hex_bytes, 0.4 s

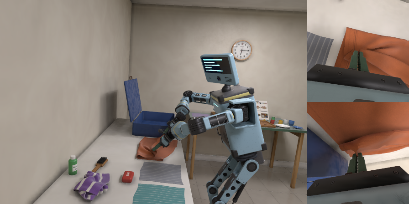R 132 570 1873, -65 76 5, -6 1 -100, 4. L 44 602 1547, -71 71 4, 5 0 100, 4. Base. Camera 662, 1 16 99, 100 -6 0

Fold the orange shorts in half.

9DC80E7777F885D805F2670E7FE7828017E7801FFF800800800
